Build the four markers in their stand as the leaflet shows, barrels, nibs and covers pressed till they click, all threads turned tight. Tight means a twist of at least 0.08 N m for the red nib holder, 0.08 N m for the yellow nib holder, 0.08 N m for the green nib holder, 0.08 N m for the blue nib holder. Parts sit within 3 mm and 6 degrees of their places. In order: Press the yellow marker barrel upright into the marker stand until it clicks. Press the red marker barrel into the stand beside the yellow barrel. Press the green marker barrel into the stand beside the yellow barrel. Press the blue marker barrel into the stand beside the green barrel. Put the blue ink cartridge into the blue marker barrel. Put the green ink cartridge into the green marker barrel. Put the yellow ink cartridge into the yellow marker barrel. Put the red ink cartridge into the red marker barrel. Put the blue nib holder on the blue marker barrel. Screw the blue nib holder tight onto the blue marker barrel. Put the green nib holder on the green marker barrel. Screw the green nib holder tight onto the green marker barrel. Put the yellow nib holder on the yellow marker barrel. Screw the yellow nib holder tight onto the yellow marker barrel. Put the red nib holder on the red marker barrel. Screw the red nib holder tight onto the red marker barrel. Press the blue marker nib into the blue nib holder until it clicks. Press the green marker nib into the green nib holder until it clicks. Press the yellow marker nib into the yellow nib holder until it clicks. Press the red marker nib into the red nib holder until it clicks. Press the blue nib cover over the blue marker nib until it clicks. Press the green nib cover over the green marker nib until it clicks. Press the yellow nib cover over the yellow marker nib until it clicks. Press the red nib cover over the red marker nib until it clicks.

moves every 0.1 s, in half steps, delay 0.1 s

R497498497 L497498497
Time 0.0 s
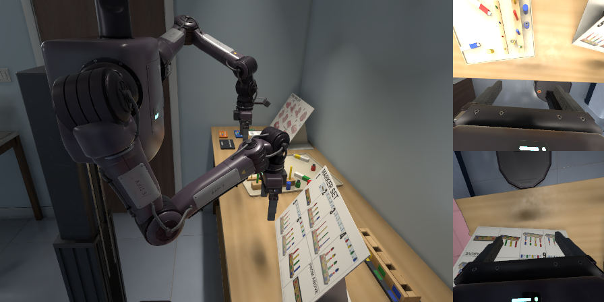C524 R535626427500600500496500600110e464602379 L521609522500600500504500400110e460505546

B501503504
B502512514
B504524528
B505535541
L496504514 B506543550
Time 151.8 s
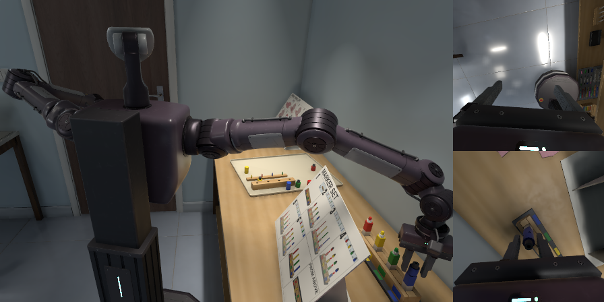C524 R631650389499600500402499522034e557557413 L358655553500600500599500483110e320552499

R497498497502386499500
R497498497499386498500
R499498498500386497500
R499498498502386499500
R499498498500388500500
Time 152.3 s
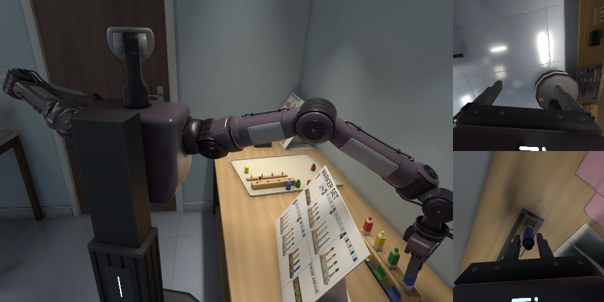C524 R631650389500600500436500424034e557552416 L358655553500600500599500483110e320552499

R497498500500386500500
R497498500500386500500
R499498498502388499500
R499498498502386499500
R499498498500386500500
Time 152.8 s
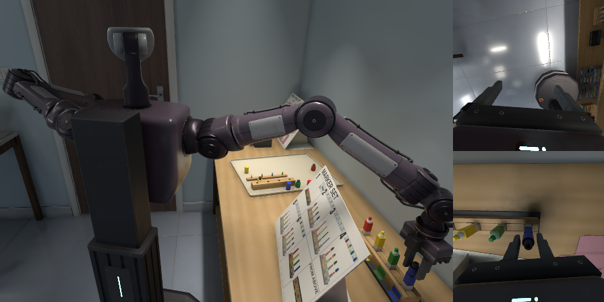C524 R631650389500600500539500408034e558551420 L358655553500600500599500483110e320552499

R499498498500386500500
R499498498502386499500
R497498500502388499500
R497498500500388500500
R499498498500386500500
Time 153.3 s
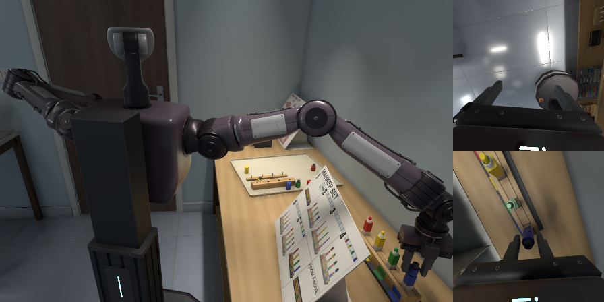C524 R631649389501600500598499481034e560553423 L358655553500600500599500483110e320552499

R499500498501386502480
R497500500501386502500e503512500
R497498500500394500500e500498500
R496496498500434500500
R499498498500486500500
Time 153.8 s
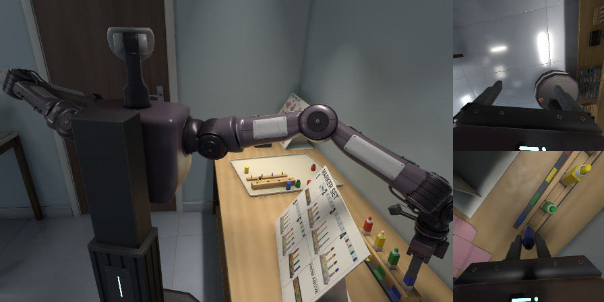C524 R631650389500600500566500575023e562557424 L358655553500600500599500483110e320552499

R499498498500546500500
R499498498500592500500
R499498498500612500500
R497498497499616498500
R497498497499614498500
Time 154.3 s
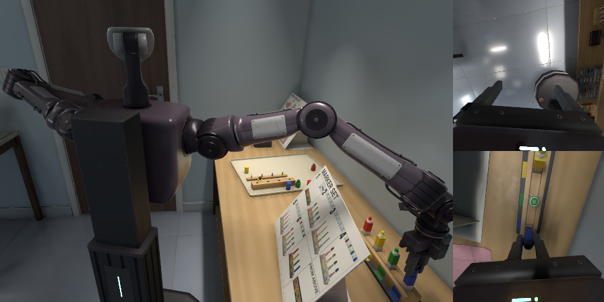C524 R631650390500600500600500506023e560553422 L358655553500600500599500483110e320552499

R497498497500614500500
R500498497500614500500
R497498497499614498500
R497498497499612498500
R499498496498614501500
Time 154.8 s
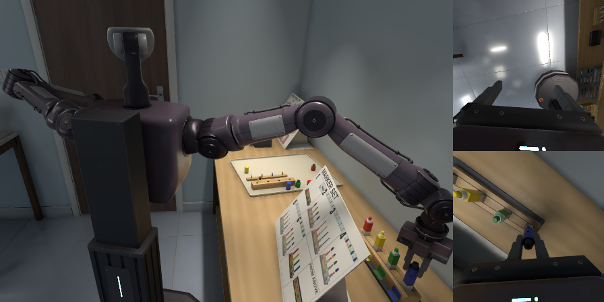C524 R631650390500600501551500414023e558550418 L358655553500600500599500483110e320552499

R499498496498614501500
R497498497498614501500
R497498497497614500500
R497498497497614500500
R499498496498614501500
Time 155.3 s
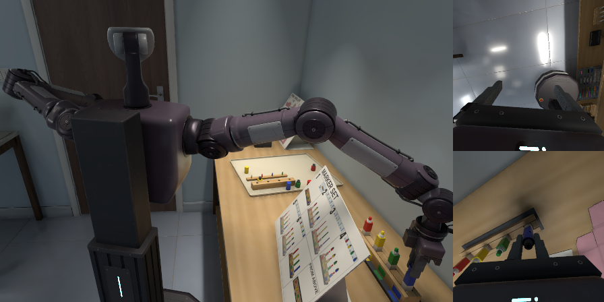C524 R631650390500600501457501410023e557552415 L358655553500600500599500483110e320552499

R499498496498614501500
R497498497497614500500
R497498497497614500500
R496498495500614500500
R497498497500614500500
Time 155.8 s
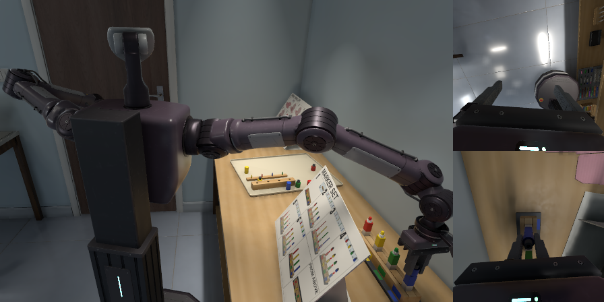C524 R631650390500600501400500508023e557559411 L358655553500600500599500483110e320552499

R497498497498614501500
R497498497498614501500
R497498497500614500500
R497498497500614500511
R497498497500614500500e505516506
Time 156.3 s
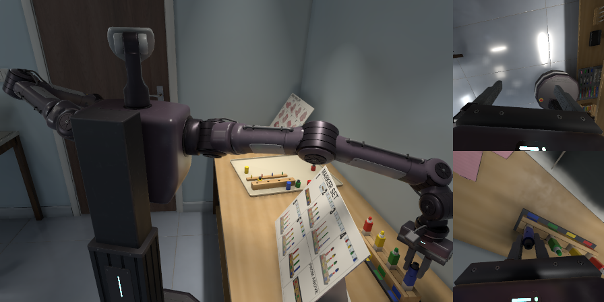C524 R631650389500600501452500588023e559565411 L358655553500600500599500483110e320552499

R497498497498604501500e503500503
R497498497498564501500
R498500501500522500500
R498500501
hold
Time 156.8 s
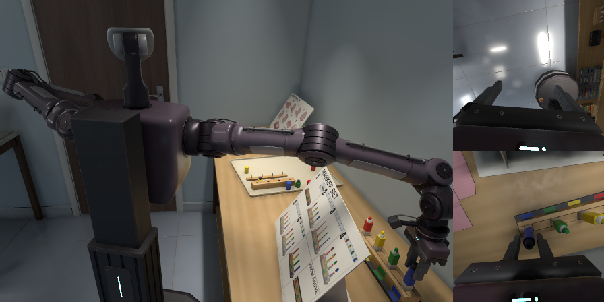C524 R631650389500600500512500599034e560567412 L358655553500600500599500483110e320553499

hold
hold
R499498498500452500500
R499498498500402500500
R496498498500386500500
R497498500502386499500
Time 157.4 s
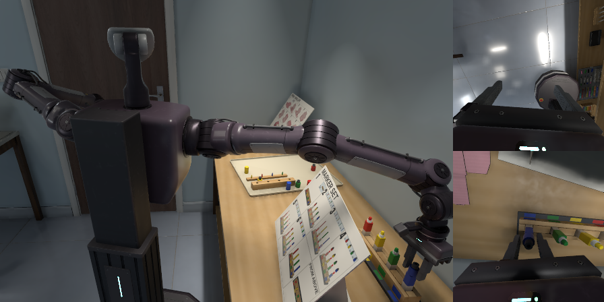C524 R631650389500600500465500594034e559565412 L358655553500600500599500483110e320553499

R499498498502386499500
R499498498500386500500
R499498498500386500500
R499498498500386497500
R497498497502388499500
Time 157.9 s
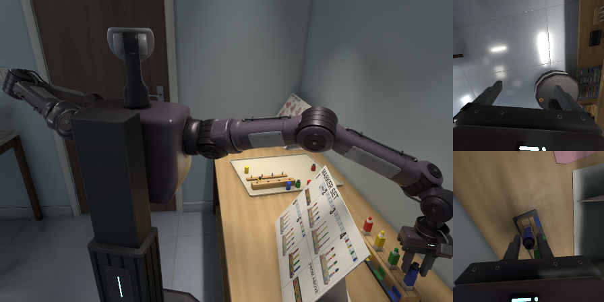C524 R631650389500600500400500500034e557556413 L358655553500600500599500483110e320553499

R496498498500386500500
R497498500500386500500
R499498498502386499500
R499498498502386499500
R499498498502388499500
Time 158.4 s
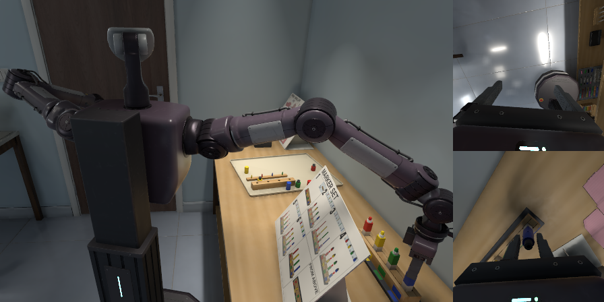C524 R631650389500600500454500411034e557551417 L358655553500600500599500483110e320553499

R499498498502386499500
R499498498500386500500
R499498498500386500500
R499498498502388499500
R499498498502388499500
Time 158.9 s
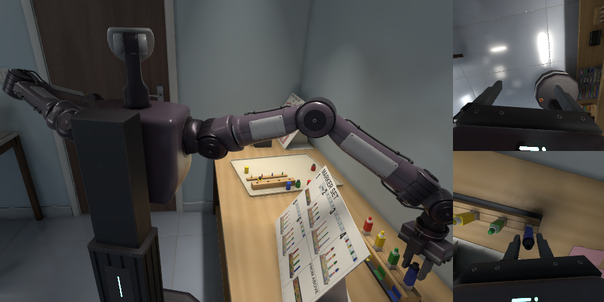C524 R631650389499600500549500413034e559551420 L358655553500600500599500483110e320553499

R497498500500386500500
R497500500500386500500
R499498498502386499500
R499498498503388500500
R499498498501386502480
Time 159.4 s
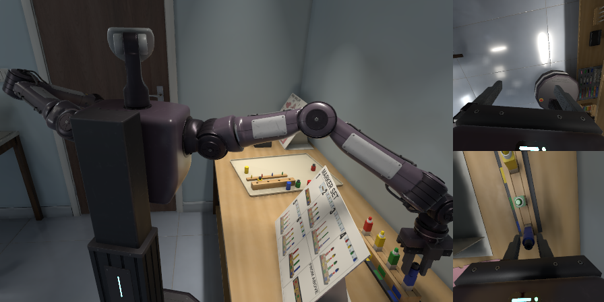C524 R631650389500600500599500513034e562556423 L358655553500600500599500483110e320553499

R497500500500386500500e504510505
R497498500500394500500e500496503
R497496500500436500500
R499498498500486500500
R497500497500544500500
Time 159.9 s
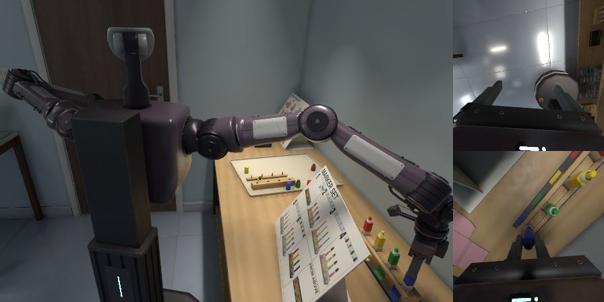C524 R631650390500600500566500576024e562557424 L358655553500600500599500483110e320552499

R497500497500590500500
R497500497500610500500
R497500497500612500500
R497500497500612500500
R499500498499612498500
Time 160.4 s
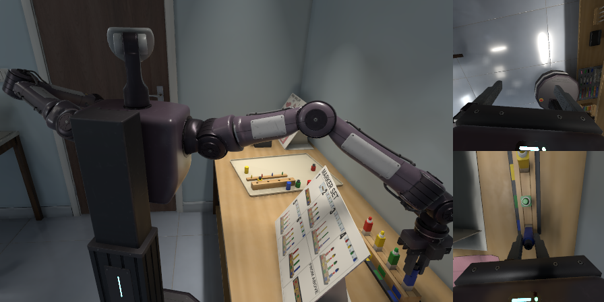C524 R631650390500600501599500487023e560553421 L358655553500600500599500483110e320552499

R499500498499612498500
R497500497500610500500
R497500497500612500500
R497500497498612501500
R497500497498610501500
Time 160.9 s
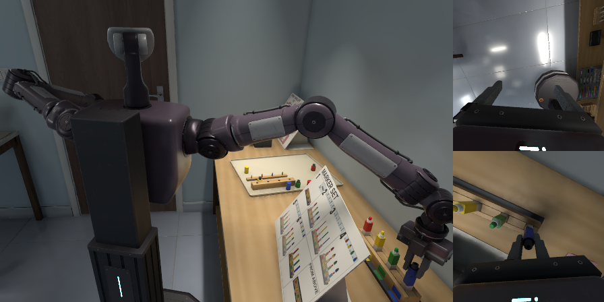C524 R631650390500600501545500411023e558551419 L358655553500600500599500483110e320552499

R497500497500610500500
R497500497500612500500
R500500497498612501500
R500500497498612501500
R499500496497612500500
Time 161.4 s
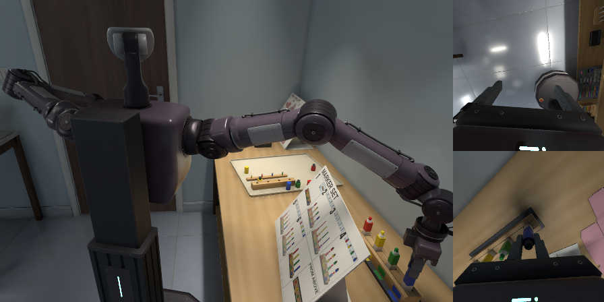C524 R631650390500600501435501424023e557554414 L358655553500600500599500483110e320552499

R499500496497612500500
R497500497498612501500
R497500497498610501500
R497500497498610501500
R497500497498612501500
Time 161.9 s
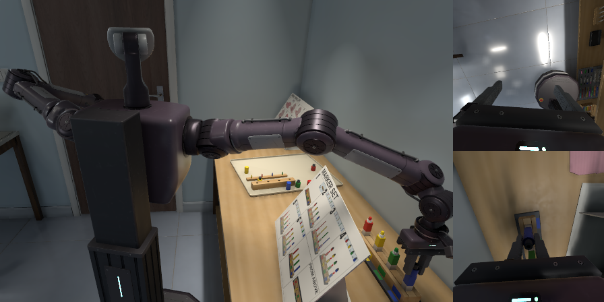C524 R631650390500600500400500510023e557559411 L358655553500600500599500483110e320552499

R497500497500610500500
R497500497500600500500
R499500498500590500500
R499500498500586500500
R499500498500578500500e504508507
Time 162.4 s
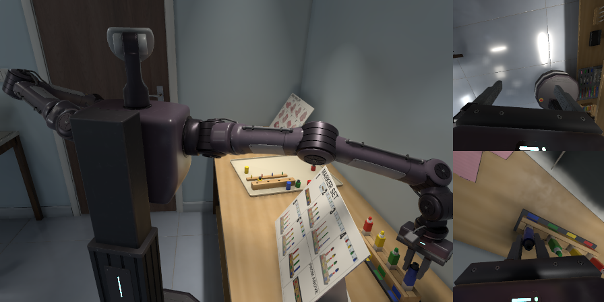C524 R631650389500600500456500590023e559567411 L358655553500600500599500483110e320552499

R499498498500548500500
hold
R497498497500504500500
hold
hold
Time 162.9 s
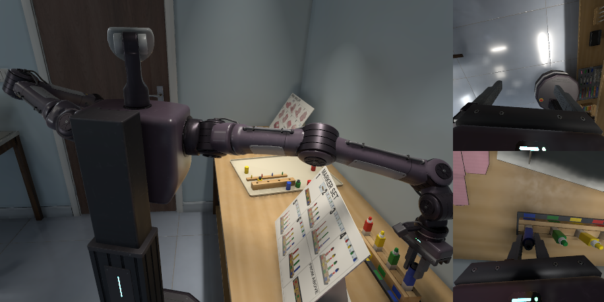C524 R631650390500600500476500597023e559567411 L358655553500600500599500483110e320552499

hold
hold
hold
R499500496
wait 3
R499500496500502500511
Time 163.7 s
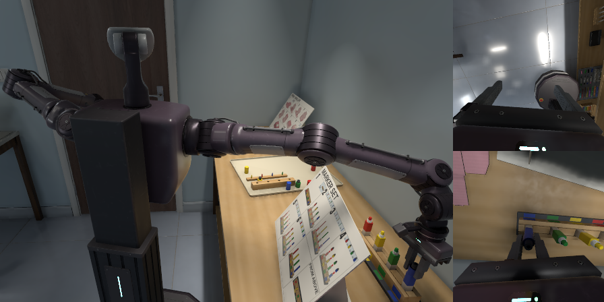C524 R631650389500600500476500597023e559567412 L358655553500600500599500483110e320552499

hold
hold
hold
hold
R498498501
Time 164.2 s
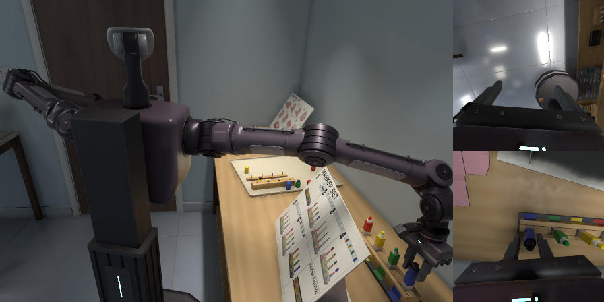C524 R631651389500600500477500597034e560567412 L358655553500600500598500483110e320552499

hold
hold
hold
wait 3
R498498501
hold
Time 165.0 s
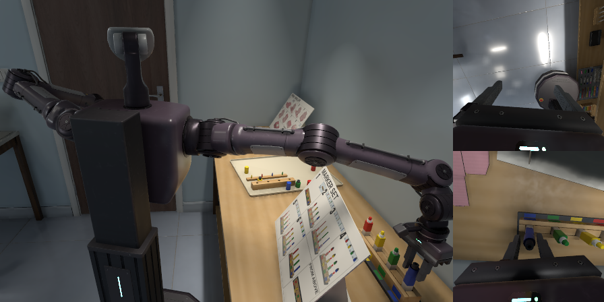C524 R631651389500600500477500597034e560567412 L358655553500600500599500483110e320552499

hold
hold
R497490500
R497478500
R497462497
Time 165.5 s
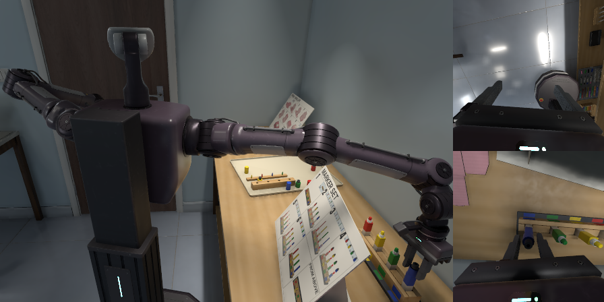C524 R631649390500600500477500597034e559566412 L358655553500600500599500483110e320552499

R497448500499498498500e493464501
R496442511500492500500e487450500
R494444526500484500504e487450503
R493454551500474500500e484450503
R492462570502462499500
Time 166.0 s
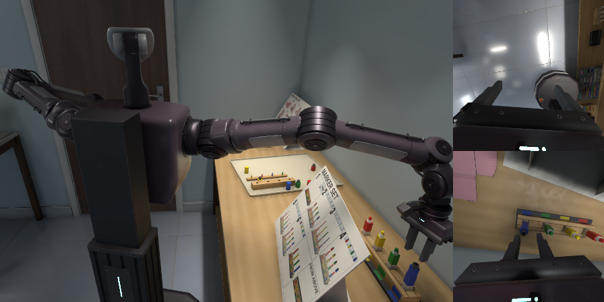C524 R631635396500600499465501594038e556554413 L358655553500600500599500483110e320552499

R492472586501452502500
R490478596501448502500
R489486601500444500500
R491486603502444499500
R489486604502444499500
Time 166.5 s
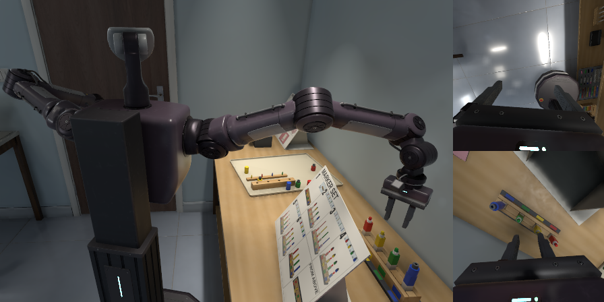C524 R629629423500600500424500565038e554545416 L358655553500600500599500483110e320552499

R489486604501442502500
R489486604501442502500
R489486604500444500500
R491486603502444499500
R489486601503444500500
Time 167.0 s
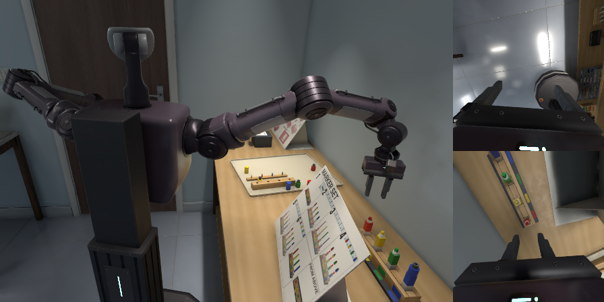C524 R627626452500600500401500516038e555540428 L358655553500600500599500483110e320552499

R486488604501444502500
R483488604500448500500
R479490602502454499500e497484561
R474494602502458499500
R468498601502464499500
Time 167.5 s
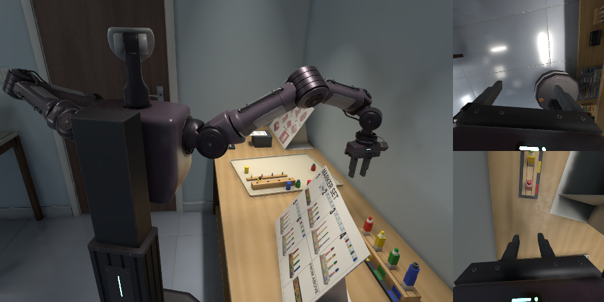C524 R622624481500600499405500468038e555536444 L358655553500600500599500483110e320553499

R464500599503470500500
R457504595500476500500
R453508593500482500500
R449510591502488499500
R444514588503494500500
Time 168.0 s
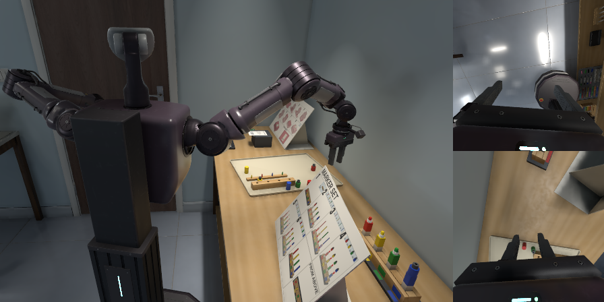C524 R611626508500600499414500449038e554536457 L358655553500600500599500483110e320553499

R439516586501496502500
R441516585
R442516583
R444518577
R453522562
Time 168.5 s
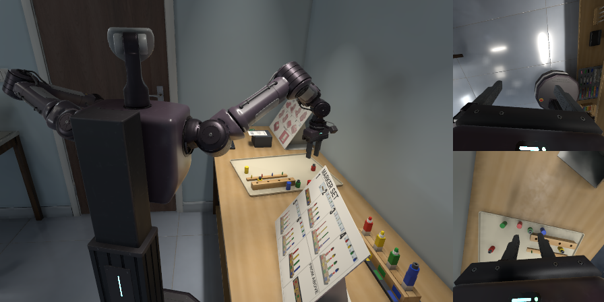C524 R595631532500600499415499448038e551538471 L358656553500600500599500483110e320553498

R465526546
R483528523
R497526505502500499500
R500522497
R499516496
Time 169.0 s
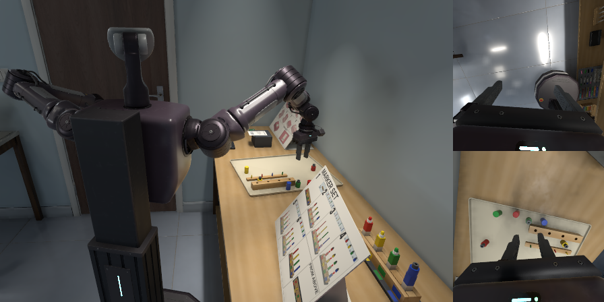C524 R591638539500600500415500448038e551542475 L358655553500600500598500483110e320553498

R500510497
R499504498
hold
hold
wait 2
R500500497
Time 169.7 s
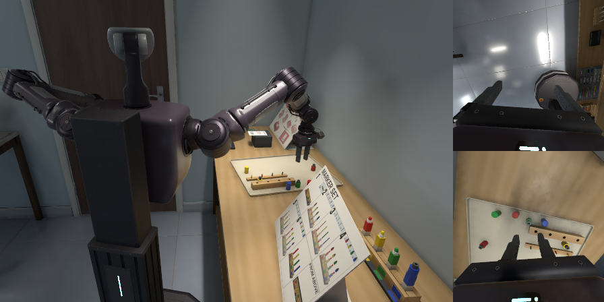C524 R591640539500600500415500448038e552543475 L358655553500600500599500483110e320553498

hold
R499498496
hold
hold
hold
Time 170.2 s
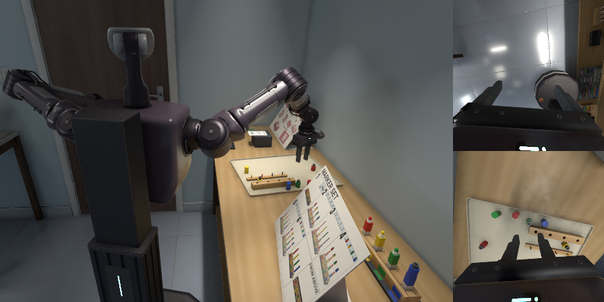C524 R591640538500600500415500448038e552543475 L358655553500600500599500483110e320553498

R500502497 L499502498
R500514497e497516508 L499514498e504514505
R499530498e495534507 L500530497e503532503
R499542498e498546507 L499542496e504542505
R499550498e501550507 L499550498e504542507
R500550497e501548507 L499552498e505542509
